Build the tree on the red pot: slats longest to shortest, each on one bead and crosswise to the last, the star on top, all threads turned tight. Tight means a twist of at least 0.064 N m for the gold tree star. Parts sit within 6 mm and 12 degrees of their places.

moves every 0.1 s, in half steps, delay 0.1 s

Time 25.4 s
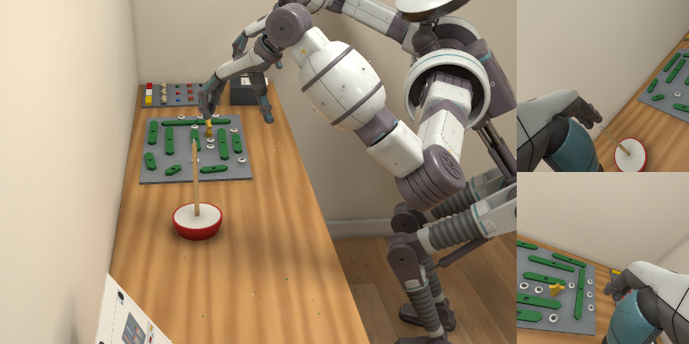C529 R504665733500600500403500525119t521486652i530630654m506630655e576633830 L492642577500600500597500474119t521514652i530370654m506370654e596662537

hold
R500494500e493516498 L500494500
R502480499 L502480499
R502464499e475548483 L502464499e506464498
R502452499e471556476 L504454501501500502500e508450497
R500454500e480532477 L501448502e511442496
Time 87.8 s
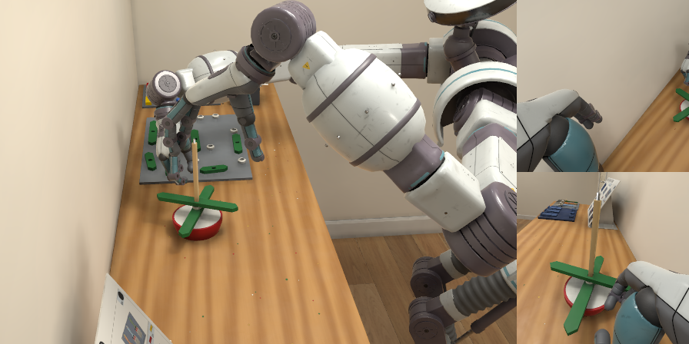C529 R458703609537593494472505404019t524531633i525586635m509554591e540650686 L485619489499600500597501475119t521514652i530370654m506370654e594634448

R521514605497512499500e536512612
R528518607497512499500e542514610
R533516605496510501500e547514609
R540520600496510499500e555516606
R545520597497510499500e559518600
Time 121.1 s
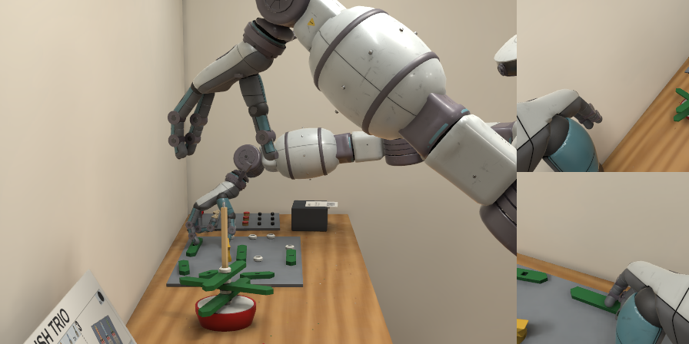C509 R464629788504593463400506504040t522517646i521602650m509554593e598563788 L485533554499600500592500461119t521514652i530370654m506370654e587547498

R485494506500498500500t501510493e481502476
R482506509499500503500t500499503i501496499m500500499e476510476
R480508510500500504500t500496501i501499498m499500500
R480508513500500504500t500498499i502496492
R480508513500500504500t500503497i502495488
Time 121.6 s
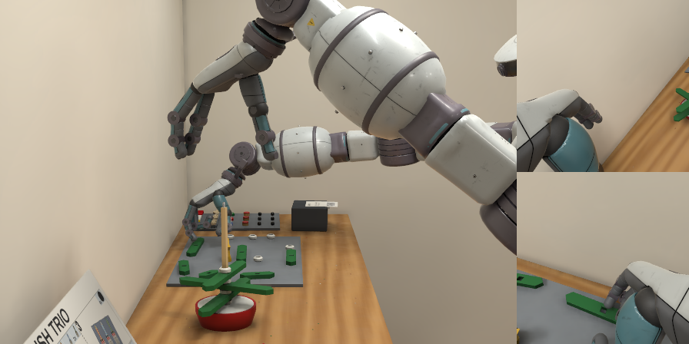C509 R461627790503593463400505503031t524525636i522598649m509554593e594563783 L485533554500600500592500461119t521514652i530370654m506370654e587547498

R481508512t500502498i502492489
R480506510502502504500t500501499i502491493m501500500
R480506508502502504500i501497498
R484506508500500504500i500497499
Rt500501500i500498500
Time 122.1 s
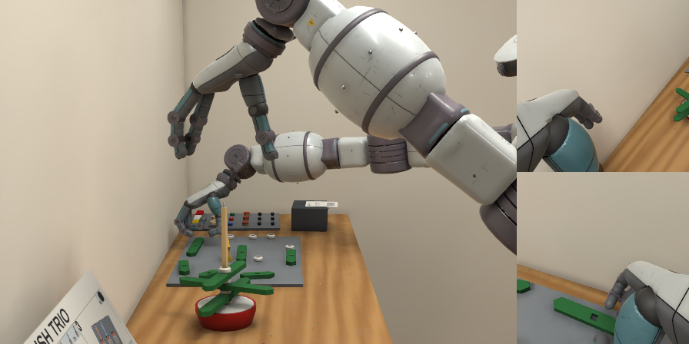C509 R455629794500593463400501504024t524527633i525588635m509554593e585567771 L485533555499600500592500461119t521514652i530370654m506370654e587547498

R498504501t500504500
Rt500502500
Ri500499500
R498502496t500503500i500498500
R490512485500504500500t500504500i501495500e512504519
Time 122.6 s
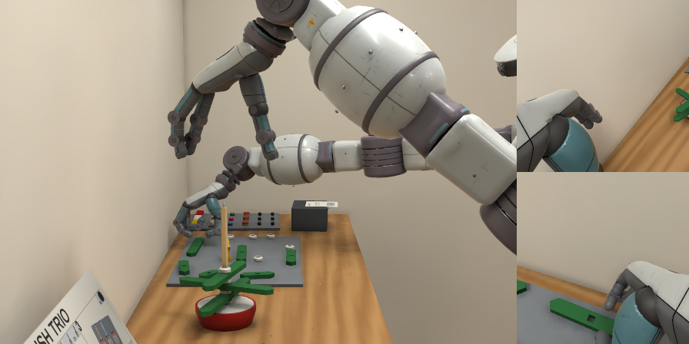C509 R455630794499593462400500504020t524529633i525586635m509554593e580568765 L485533555499600500592500461119t521514652i530370654m506370654e587547498

R484524474501506502500t500504500
R490530476502508504500t500503500i501495500
R497526481502508504500t500503500i500495500
R500516491i500495500
R501506497t500503500i500495500
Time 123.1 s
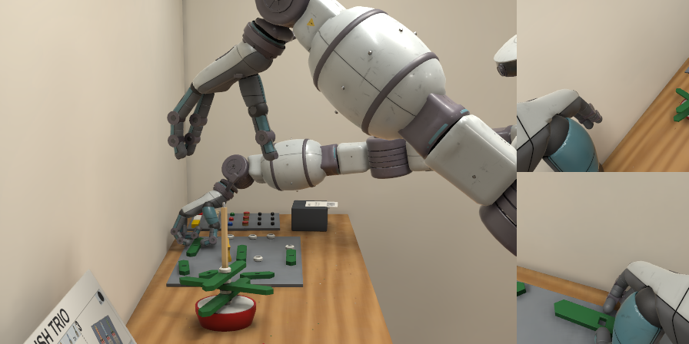C509 R452636789495593464400499509011t524535633i526579635m509554593e587570775 L485533555499600500592501461119t521514652i530370654m506370654e587547498

Rt500500499i500499499
Rt500503498i500497498m500500497
Rt500506498i501494497m500499496
Rt501506498
Rt500507498i501492497m500500496
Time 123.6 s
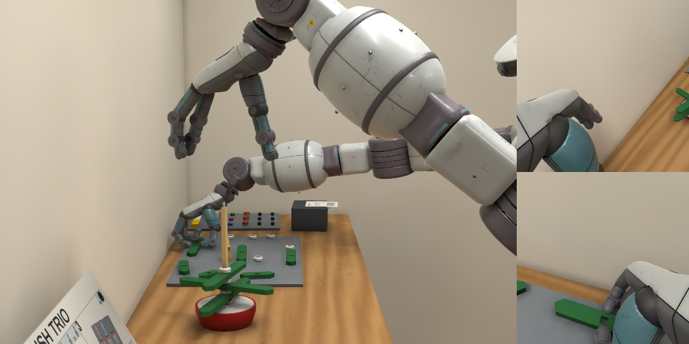C509 R452636788495593464400498509010t524535633i526577635m509554590e588570775 L485533554499600500592500461119t521514652i530370654m506370654e587547498

Rm500500496
Rm500500496
R500496500t501507498m500500496
R500478496
R502456486500496500500m500500496
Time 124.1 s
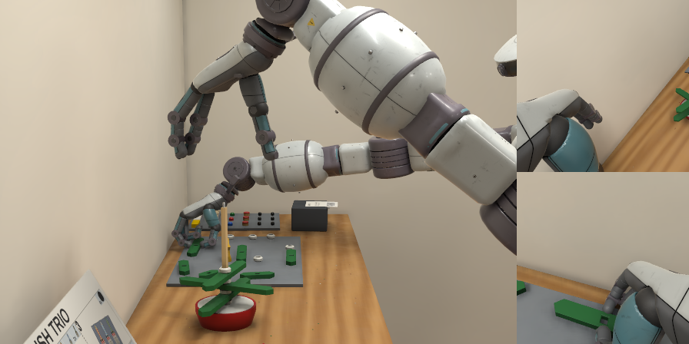C509 R452636789495593464400498509009t524536633i526577635m509554584e588570775 L485533554499600500592500461119t521514652i530370654m506370654e587547498

R506444459500488500500
R511446429499480498500m500501497
R512446410499474498500
R513448408499474498500e502468508
R512448406497474499500m500501499e498468501
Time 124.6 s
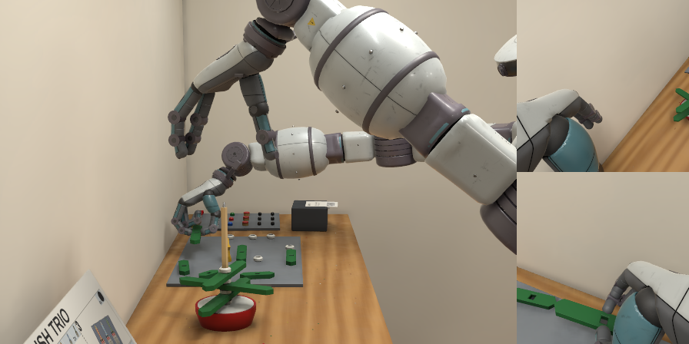C509 R455622772501593464400499494010t524536633i526577635m509555580e591561781 L485533554499600500592500461119t521514652i530370654m506370654e587547498

R512448406497472499500e496472493
R511448404497472499500
R511448404499474498500
R513448403499474498500
R514448405499472498500e483476475
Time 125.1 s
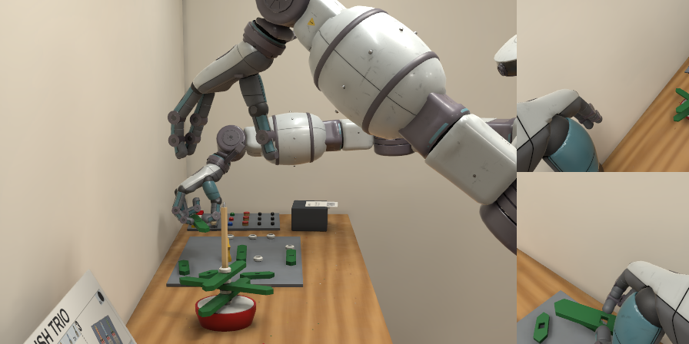C509 R458609750509593465404499472010t524536633i526577635m509556579e590555779 L485533555499600500592500461119t521514652i530370654m506370654e587547498

R512448406497472499500e478476471
R511448404497474499500e474474466
R511450404499474498500
R511444404499474498500
R514452405499474498500
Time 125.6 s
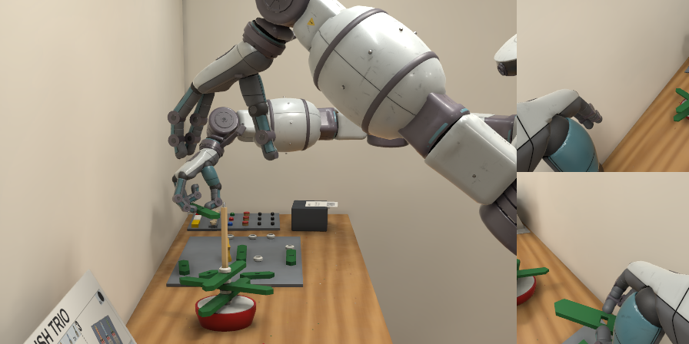C509 R461595724518593468414499450010t524536633i526577635m509556579e584548772 L485533555499600500592500461119t521514652i530370654m506370654e587547498

R512450406499474498500e469474449
R513452403499472498500
R513452403500472500500
R514456401500474500500
R514458401499474498500e470476430
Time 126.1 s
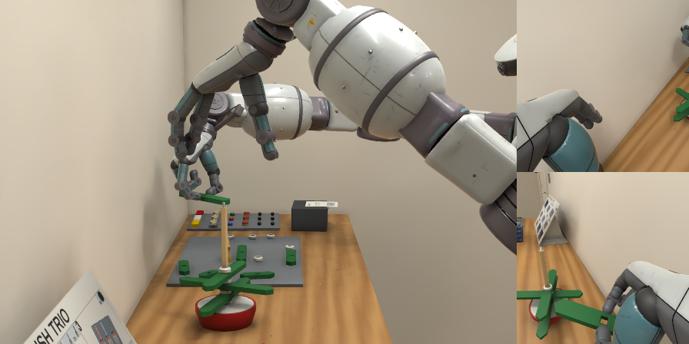C509 R465581696526593474431500428010t524536633i526577635m509556579e575542755 L485533554500600500592500461119t521514652i530370654m506370654e587547498

R515464398499474498500
R512466397500474500500
R514472396500474500500
R515476395501474497500
R515486395501474497500e477490395
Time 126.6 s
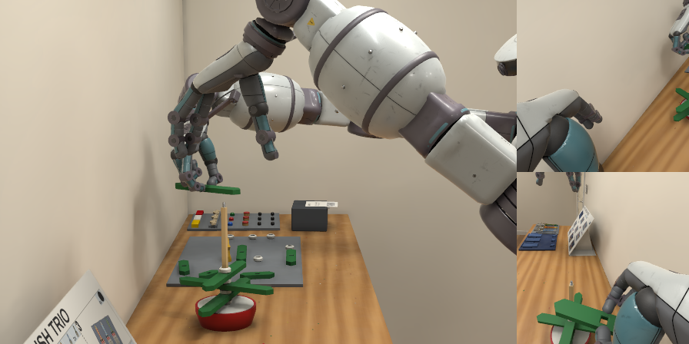C509 R469572671532593480448500415010t524536633i526577635m509556579e568539738 L485533554500600500592500461119t521514652i530370654m506370654e587547498

R515496398500476500500e479492398
R513504417500482500500e488500421
R510508441500488500500
R505508470500494500500
R501504493
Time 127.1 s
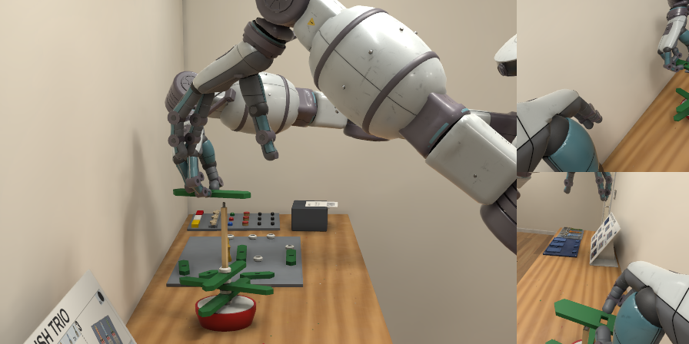C509 R473571648535593487465500406010t524536633i526577635m509556579e564538715 L485533554500600500592500461119t521514652i530370654m506370654e587547498

hold
hold
R516504505
R531508508500502500500
R531516511499504498500
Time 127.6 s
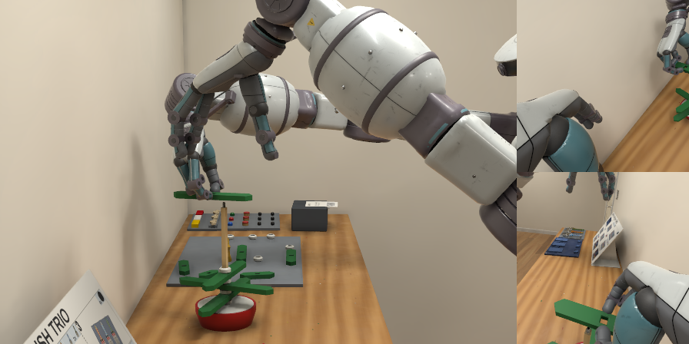C509 R475573647535593488466501406010t524536633i526577635m509556579e564539722 L485533554499600500592501461119t521514652i530370654m506370654e587548498

R521520510
R511522503
R504524498500500500500
R499534498e501510506
R499550503
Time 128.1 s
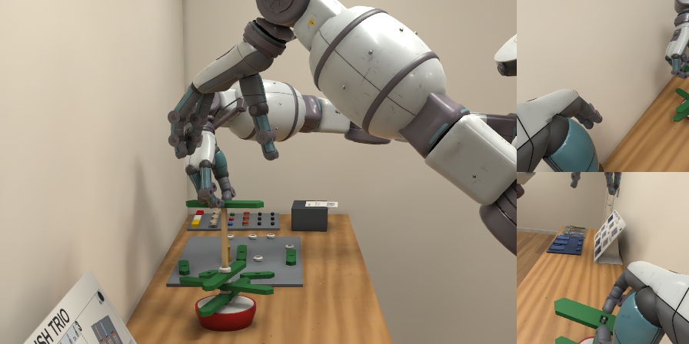C509 R479577648536592487464500407010t524536633i526577635m509556579e565541729 L485533554499600500592501461119t521514652i530370654m506370654e587547498

R500570504
R499588503
R501596502e501548511
R501592502e498544505
R501572502e503536505
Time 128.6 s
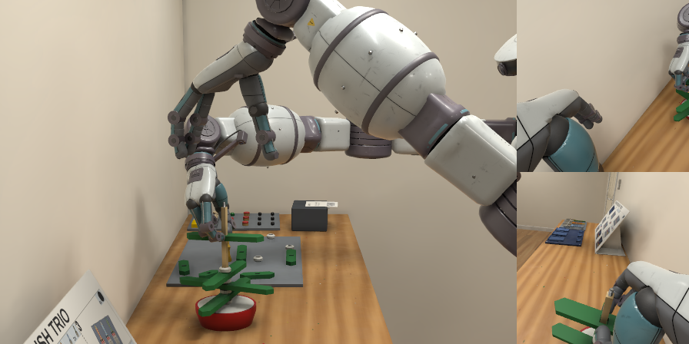C509 R479597648536592487464500407010t525536633i526577635m509556579e565551730 L485533554499600500592500461119t521514652i530370654m506370654e587547498

R501550502
R501524502
R501510502
hold
hold
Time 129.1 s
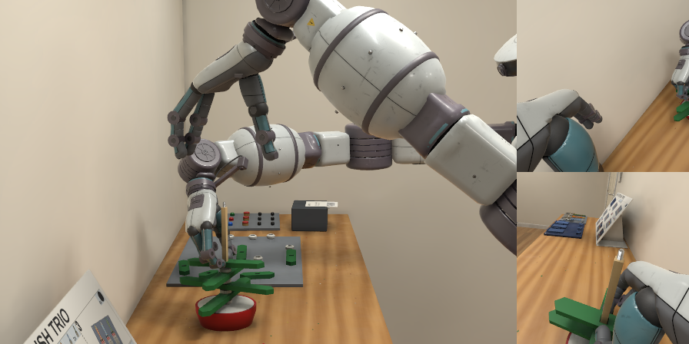C509 R479608648536592487464500407010t525536633i526577635m509556579e565557731 L485533554499600500592500461119t521514652i530370654m506370654e587547498

R501502502t500505498i501494497
R501504502t500502499i500498499
R499502503t500499500i500501500
R495496503
R480488508t500499500
R466480522t500498500i500500499
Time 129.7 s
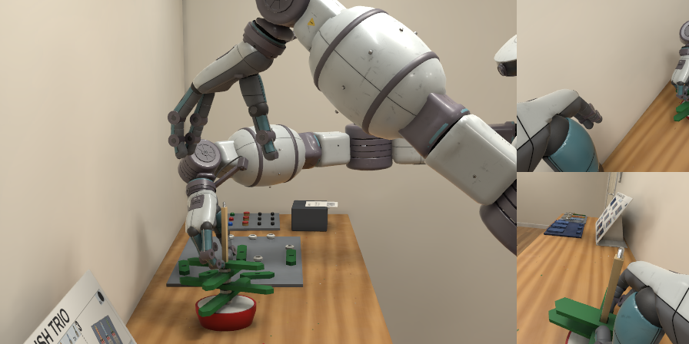C509 R478608649536592487464500407012t525535633i526579636m509556579e565557729 L485533555499600500592500461119t521514652i530370654m506370654e587547498

R474484554500504500500t500496500i500503500
R495496581500510500500t500495500i499507500m500499505e513494563
R515506603500514500500t500497500i499506500m500500507e530496610
R529510609500514500500m500500507e539502624
R533512607500512500500m500500507e545506617
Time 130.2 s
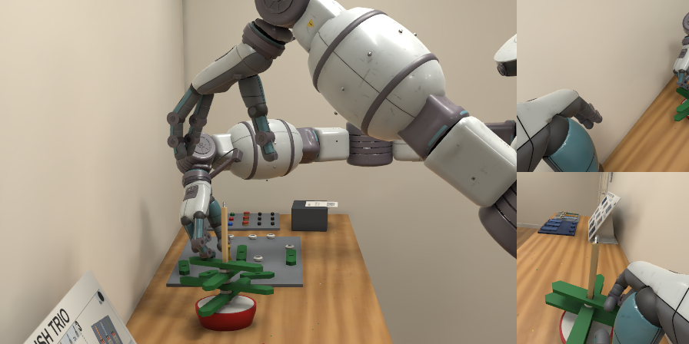C509 R476606667534593484457501410020t525530633i525586635m509555584e570556746 L485533555499600500592501461119t521514652i530370654m506370654e586548498

R533514602500512500500m500499506e549506608
R535514601499514498500m500499505e550506600
R536514603499514498500m500500503e553508594
R535514606500512500500e557506588
R532514605500512500500e557506579
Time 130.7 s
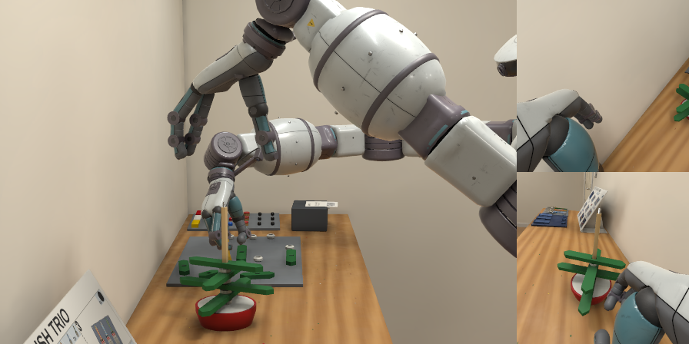C509 R484610692532593481447501415019t524530633i525586635m509554592e582557768 L485533554499600500592501461119t521514652i530370654m506370654e587548498

R532516605499512498500e557508572
R533516602499512498500e557506567
R533518602500512500500e557506563
R533518602500512500500e560508559
R534518604500512500500e560508555
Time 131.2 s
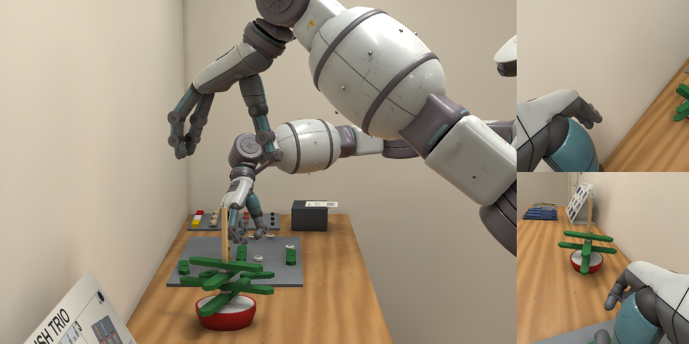C509 R493614720530593477438500421020t524530633i525586635m509554592e598559788 L485533554499600500592501461119t521514652i530370654m506370654e587548498

R536522603499512498500e560510550
R533520602499512498500e557508545
R531522603502512499500e554510539
R532522601502512499500e555508537
R532522601500510500500e553506533
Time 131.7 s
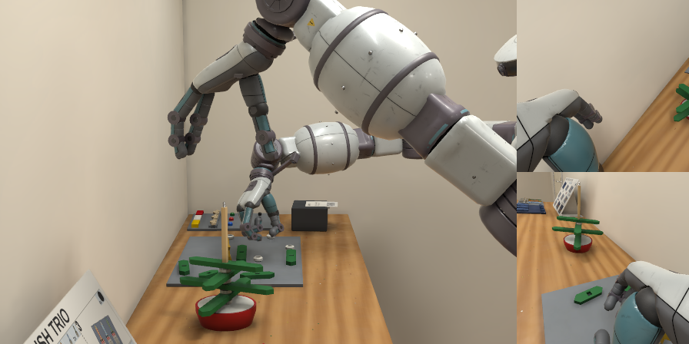C509 R502619748527593474429500429020t524530633i525586635m509555592e614562801 L485533555499600500592501461119t521514652i530370654m506370654e587548498

R535526601500510500500e550508531
R533524602500512500500e548512527
R532526601500510500500e543512523
R531526594500510500500e537512519
R526524577501508497500e527508513
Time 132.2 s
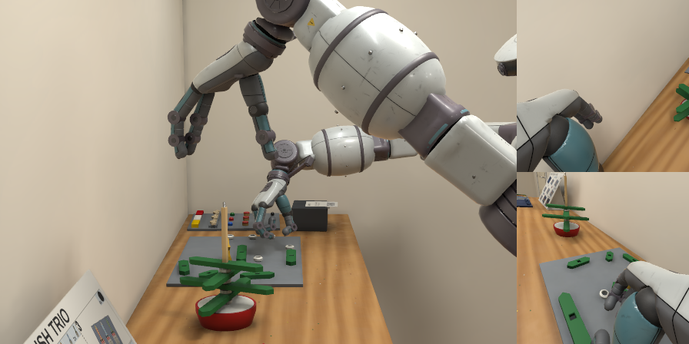C509 R511626775523593471422499437020t524530633i525586635m509555592e628564809 L485533555499600500592501461119t521514652i530370654m506370654e587547498

R518514556502506499500
R508508529
hold
hold
hold
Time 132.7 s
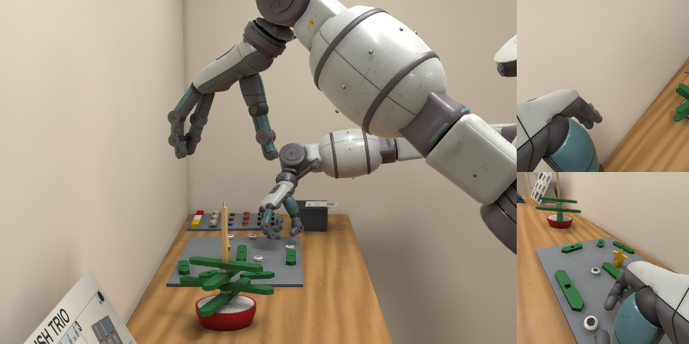C509 R515629788522593470420500441020t524530633i525586635m509555592e632566811 L485533554499600500592500461119t521514652i530370654m506370654e587547498

R505512484t500501500i500498500
R512522471t500505500i501495500
R515528472499502503500
R511524483i501495500
R507516492i500495500
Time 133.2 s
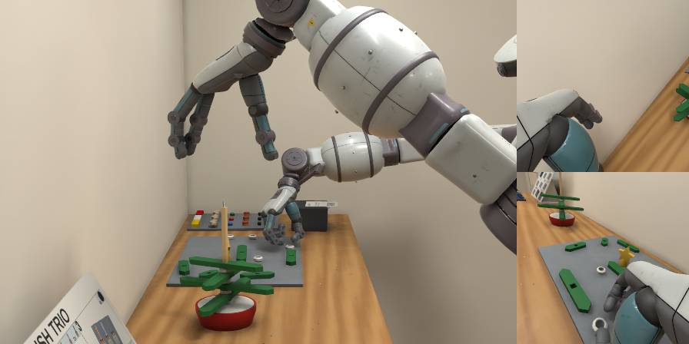C509 R517633783522593470419500441014t524534633i526582635m509555592e635568812 L485533554500600500592500461119t521514652i530370654m506370654e587547498

R501506497i500495500
Rt499502500i500495500
Rt500503500i501495500
Rt500504500i501495500
Rt500500499i500499499
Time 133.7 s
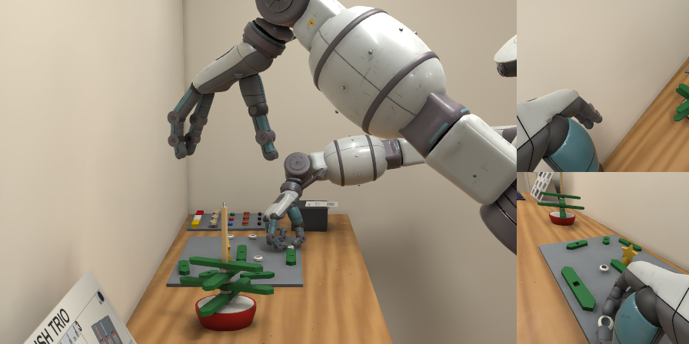C509 R518635782521593470419499441008t524536633i526576636m509555592e636569813 L485533554499600500592500461119t521514652i530370654m506370654e587547498

Rt500502499i500497498m500500498
R500498500t501504498i501495497m500499496
R498476496t501505498
R495454487t500507498i501494498m500500496e499472503
R486444455500498500500t500506498m500500496
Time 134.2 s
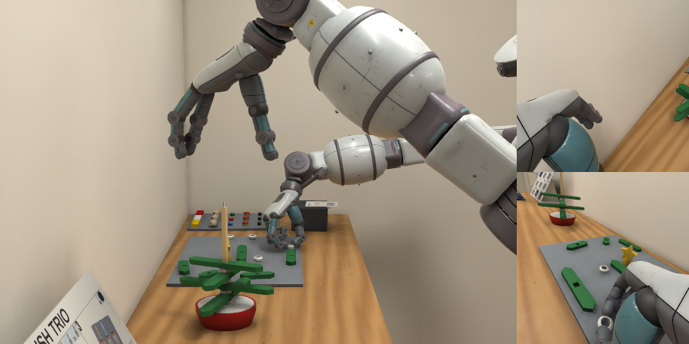C509 R518634782521593470419499441008t525536633i527575635m509554589e636568813 L485533555500600500592500461119t521514652i530370654m506370654e587547498

R476444423500494500500t500504499i500496499m500500496
R468448408502494499500t500503499m500500496e463476485
R467448407500494500500i501497498e459472483
R469448406500494500500m500501499e453474479
R469448406500494500500e454476477
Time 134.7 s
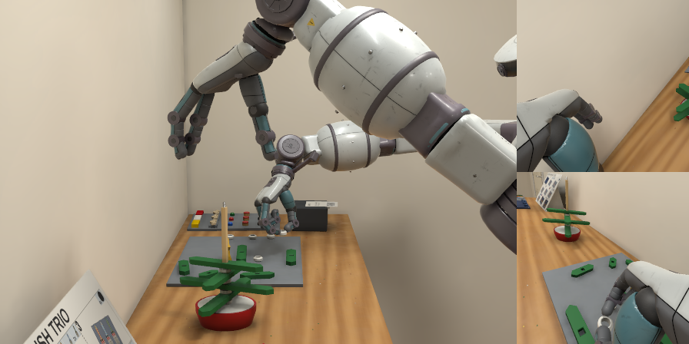C509 R512619763522593471421500438008t524536633i526575636m509554583e629561810 L485533554500600500592500461119t521514652i530370654m506370654e587547498

R469448406498494501500e453476475
R469448406498494501500e451476471
R469448406500494500500e449476468
R469450406500496500500e449474466
R469450406500496500500e449474463
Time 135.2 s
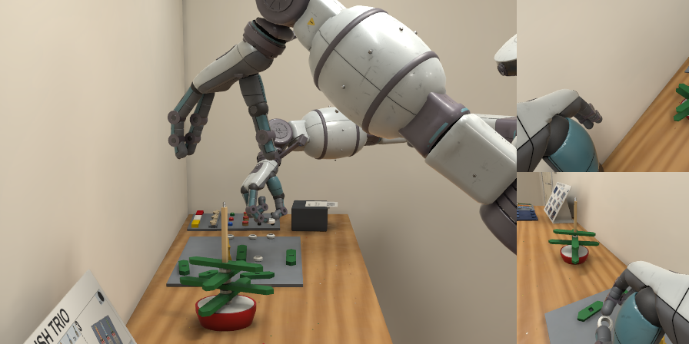C509 R502604735524593473426500433008t524536633i527575636m509555583e613552801 L485533554500600500592500461119t521514652i530370654m506370654e587547498

R469448406498494501500e447472458
R467446407498494501500
R467450407500494500500
R469452406500494500500e445470445
R469452406500494500500
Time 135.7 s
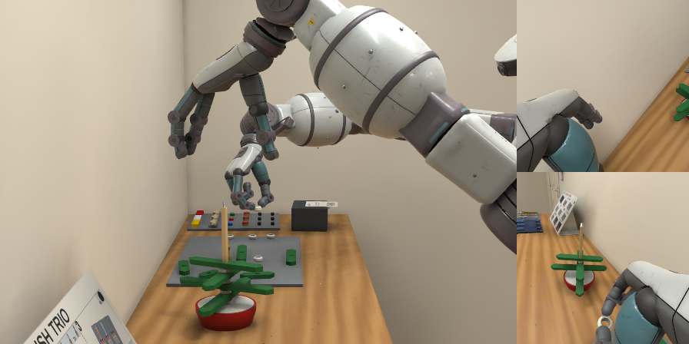C509 R495591713526593473429500430008t524536633i527575636m509555583e601547791 L485533554500600500592500461119t521514652i530370654m506370654e587547498

R470454403
R469456401500496500500e448476435
R467456402500494500500e446474427
R467460402498494501500e450474425
R468464399499494503500
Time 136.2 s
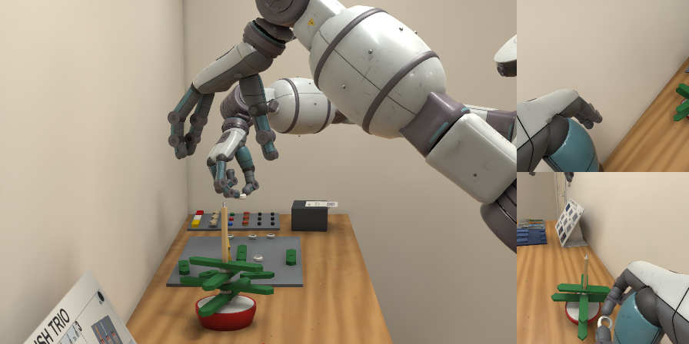C509 R485578684529592475433500426008t524536633i527575636m509555583e583538769 L485533555500600500592500461119t521514652i530370654m506370654e587547498

R467470398501494502500
R467478398t501504499i500496499e453488409
R467484402500496500500t501503499i500497499e459488408
R474492419t501504499e466494421
R482500439499498503500t501503499m500500499e478500444
